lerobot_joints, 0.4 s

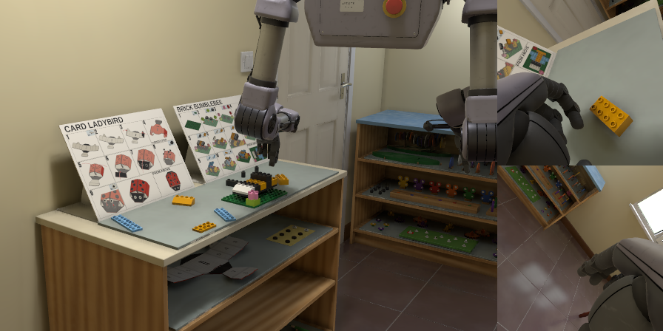R joints -19 6 125 158 68 -166, 377 -259 972, 3 -32 -95, 96 -24 11, 96, tips 15 -12 123, 26 105 124, 5 106 125, -16 106 122, -40 102 103. L joints -8 11 95 -3 -52 22, 434 363 887, 0 0 -100, -96 -28 0, 19, tips 15 -23 108, 23 -70 109, 5 -44 74, -11 -40 66, -27 -38 60. Torso joints 635. Base. Camera -1306 -174 1361, 91 33 -25, 34 -94 1
{"right_j1.pos": -19.0, "right_j2.pos": 5.7, "right_j3.pos": 124.9, "right_j4.pos": 157.9, "right_j5.pos": 68.4, "right_j6.pos": -166.1, "right_grip.pos": 100, "right_thumb_x.pos": 15.0, "right_thumb_y.pos": -12.1, "right_thumb_z.pos": 123.1, "right_index_x.pos": 25.9, "right_index_y.pos": 105.4, "right_index_z.pos": 124.4, "right_middle_x.pos": 5.0, "right_middle_y.pos": 106.3, "right_middle_z.pos": 125.3, "right_ring_x.pos": -16.1, "right_ring_y.pos": 106.2, "right_ring_z.pos": 121.7, "right_little_x.pos": -39.7, "right_little_y.pos": 102.0, "right_little_z.pos": 103.2, "left_j1.pos": -8.1, "left_j2.pos": 10.5, "left_j3.pos": 94.5, "left_j4.pos": -2.8, "left_j5.pos": -51.6, "left_j6.pos": 22.2, "left_grip.pos": 20, "left_thumb_x.pos": 15.3, "left_thumb_y.pos": -23.0, "left_thumb_z.pos": 108.3, "left_index_x.pos": 23.0, "left_index_y.pos": -70.2, "left_index_z.pos": 109.4, "left_middle_x.pos": 5.0, "left_middle_y.pos": -43.5, "left_middle_z.pos": 73.9, "left_ring_x.pos": -11.3, "left_ring_y.pos": -40.2, "left_ring_z.pos": 66.2, "left_little_x.pos": -27.0, "left_little_y.pos": -37.5, "left_little_z.pos": 59.7, "t1.pos": 634.9, "forward.pos": 0.0, "left.pos": 0.0, "turn_left.pos": 0.0}

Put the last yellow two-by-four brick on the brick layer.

{"right_j1.pos": -19.1, "right_j2.pos": 5.8, "right_j3.pos": 124.9, "right_j4.pos": 157.9, "right_j5.pos": 68.4, "right_j6.pos": -166.0, "right_grip.pos": 100, "right_thumb_x.pos": 15.0, "right_thumb_y.pos": -12.0, "right_thumb_z.pos": 123.1, "right_index_x.pos": 25.9, "right_index_y.pos": 105.4, "right_index_z.pos": 124.4, "right_middle_x.pos": 5.0, "right_middle_y.pos": 106.3, "right_middle_z.pos": 125.3, "right_ring_x.pos": -16.1, "right_ring_y.pos": 106.2, "right_ring_z.pos": 121.8, "right_little_x.pos": -39.7, "right_little_y.pos": 102.0, "right_little_z.pos": 103.2, "left_j1.pos": 4.9, "left_j2.pos": 11.7, "left_j3.pos": 78.3, "left_j4.pos": 16.1, "left_j5.pos": -46.4, "left_j6.pos": -6.9, "left_grip.pos": 20, "left_thumb_x.pos": 15.3, "left_thumb_y.pos": -22.7, "left_thumb_z.pos": 108.3, "left_index_x.pos": 23.3, "left_index_y.pos": -70.3, "left_index_z.pos": 109.4, "left_middle_x.pos": 5.0, "left_middle_y.pos": -43.6, "left_middle_z.pos": 74.0, "left_ring_x.pos": -11.4, "left_ring_y.pos": -40.1, "left_ring_z.pos": 66.3, "left_little_x.pos": -27.1, "left_little_y.pos": -37.5, "left_little_z.pos": 59.8, "t1.pos": 634.9, "forward.pos": -0.1, "left.pos": 0.0, "turn_left.pos": 0.0}
